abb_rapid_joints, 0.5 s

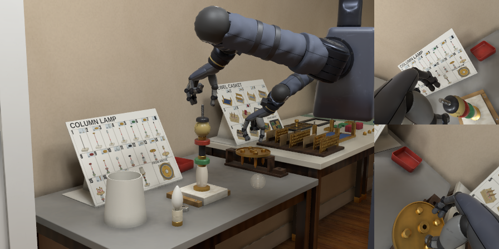R joints 83 71 -117 127 25 -59 91, 448 -296 134, 0 0 -100, 99 -16 0, 44, tips 15 17 125, 24 76 126, 6 76 125, -10 41 66, -21 39 59. L joints 112 44 -106 127 65 -73 84, 483 120 337, 0 0 -100, -100 7 0, 56, tips 15 -11 125, 23 -82 126, 6 -82 126, -10 -40 66, -21 -39 60. Torso joints 729. Base. Camera -208 1562 560, 45 -87 -19, -89 -46 0
T_ROB_R: MoveAbsJ [83.0,70.6,-116.8,126.6,25.2,-59.1,91.0], vmax, fine, tool0;
T_ROB_R: g_MoveTo 43.9;
T_ROB_R: Set_thumb [15.2,17.1,124.7];
T_ROB_R: Set_index [24.1,75.9,125.5];
T_ROB_R: Set_middle [5.8,76.0,125.2];
T_ROB_R: Set_ring [-9.6,40.5,65.6];
T_ROB_R: Set_little [-21.4,39.4,59.2];
T_ROB_L: MoveAbsJ [112.3,43.9,-106.4,126.6,65.3,-73.5,84.2], vmax, fine, tool0;
T_ROB_L: g_MoveTo 55.7;
T_ROB_L: Set_thumb [15.1,-11.3,124.5];
T_ROB_L: Set_index [23.3,-81.9,125.6];
T_ROB_L: Set_middle [6.0,-82.1,125.6];
T_ROB_L: Set_ring [-9.8,-39.8,65.9];
T_ROB_L: Set_little [-21.1,-38.9,59.6];
Set_torso [729.4];
Set_base [0.0,0.0,0.0];

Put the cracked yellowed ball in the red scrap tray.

T_ROB_R: g_MoveTo 44.2;
T_ROB_R: Set_thumb [15.2,17.1,124.8];
T_ROB_R: Set_index [24.1,76.0,125.5];
T_ROB_R: Set_middle [5.8,76.1,125.2];
T_ROB_R: Set_ring [-9.7,40.2,66.2];
T_ROB_R: Set_little [-21.3,39.6,58.7];
T_ROB_L: MoveAbsJ [106.1,43.2,-111.1,127.1,55.0,-70.5,89.1], vmax, fine, tool0;
T_ROB_L: g_MoveTo 44.5;
T_ROB_L: Set_thumb [15.2,-15.6,124.1];
T_ROB_L: Set_index [23.2,-78.1,125.1];
T_ROB_L: Set_middle [6.0,-77.9,125.0];
T_ROB_L: Set_ring [-9.8,-40.5,65.8];
T_ROB_L: Set_little [-21.3,-39.2,59.5];
Set_base [0.0,-0.1,0.0];
